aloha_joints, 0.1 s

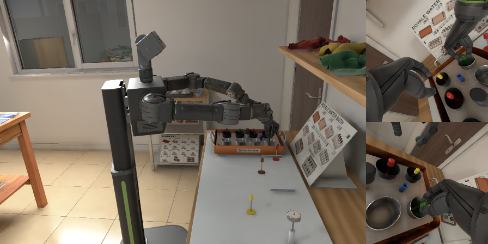R joints 85 12 -101 56 81 -41 16, 679 -9 95, 1 -1 -100, 83 55 1, 8, tips 12 28 105, 20 47 106, 5 50 105, -9 36 48, -18 35 44. L joints 86 38 -93 89 53 -48 50, 655 122 163, 17 -6 -98, -94 28 -18, 28, tips 12 -19 104, 20 -59 105, 5 -60 106, -8 -34 55, -18 -32 50. Torso joints 751. Base. Camera 61 -1298 709, 11 93 -35, 99 -14 -6
[1.499, 0.666, -1.623, 1.552, 0.923, -0.836, 0.866, 0.35, 0.012, -0.019, 0.104, 0.020, -0.059, 0.105, 0.005, -0.060, 0.106, -0.008, -0.034, 0.055, -0.018, -0.032, 0.050, 1.475, 0.218, -1.757, 0.982, 1.417, -0.711, 0.281, 0.10, 0.012, 0.028, 0.105, 0.020, 0.047, 0.106, 0.005, 0.050, 0.105, -0.009, 0.036, 0.048, -0.018, 0.035, 0.044, 0.751, 0.000, 0.000, 0.000]

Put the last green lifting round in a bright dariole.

[1.499, 0.666, -1.623, 1.552, 0.923, -0.836, 0.866, 0.34, 0.013, -0.019, 0.105, 0.020, -0.059, 0.105, 0.005, -0.059, 0.106, -0.008, -0.034, 0.055, -0.018, -0.032, 0.050, 1.470, 0.218, -1.758, 0.980, 1.413, -0.706, 0.281, 0.14, 0.012, 0.026, 0.105, 0.020, 0.049, 0.106, 0.005, 0.052, 0.105, -0.009, 0.036, 0.048, -0.018, 0.035, 0.044, 0.751, 0.000, 0.000, 0.000]
